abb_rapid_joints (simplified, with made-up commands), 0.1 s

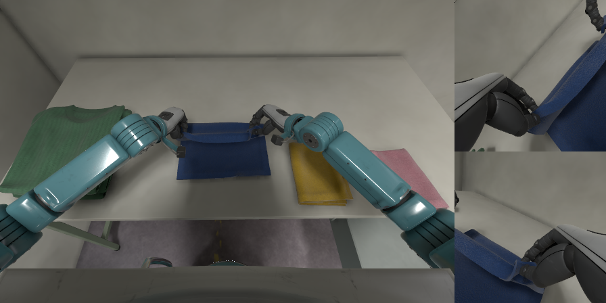R joints 29 29 -40 99 32 -43 38, 526 -84 897, 12 46 -88, 96 17 22, 0, tips 16 43 122, 22 57 126, 4 55 125. L joints 31 32 -46 109 10 -63 43, 513 140 897, 21 -4 -98, -96 21 -21, 0, tips 16 -43 122, 21 -58 125, 3 -57 125. Torso joints 363. Base. Head 0 57. Camera 119 0 1406, 54 0 -84, 0 -100 0
T_ROB_R: MoveAbsJ [28.6,28.8,-40.0,98.8,31.7,-43.4,37.8], v10, fine, tool0;
T_ROB_R: g_MoveTo 0.0;
T_ROB_R: Set_thumb [16.2,42.8,122.4];
T_ROB_R: Set_index [21.9,56.8,125.6];
T_ROB_R: Set_middle [4.1,55.5,125.2];
T_ROB_L: MoveAbsJ [30.7,32.4,-46.4,108.8,9.8,-63.0,42.5], v10, fine, tool0;
T_ROB_L: g_MoveTo 0.0;
T_ROB_L: Set_thumb [15.6,-43.1,122.3];
T_ROB_L: Set_index [21.5,-58.4,125.5];
T_ROB_L: Set_middle [2.8,-57.4,125.4];
Set_torso [363.0];
Set_base [0.0,0.0,0.0];
Set_head [0.0,57.2];

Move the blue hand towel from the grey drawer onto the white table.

T_ROB_R: MoveAbsJ [25.8,29.5,-40.0,100.1,30.9,-43.1,38.5], v150, fine, tool0;
T_ROB_R: Set_thumb [19.4,68.2,109.8];
T_ROB_R: Set_index [20.0,34.8,115.3];
T_ROB_R: Set_middle [4.6,45.7,120.4];
T_ROB_L: MoveAbsJ [27.7,32.9,-46.8,110.2,7.8,-62.9,43.7], v150, fine, tool0;
T_ROB_L: Set_thumb [19.2,-67.9,110.0];
T_ROB_L: Set_index [19.7,-36.8,115.3];
T_ROB_L: Set_middle [4.3,-46.6,120.4];
Set_base [-0.2,-0.2,0.0];
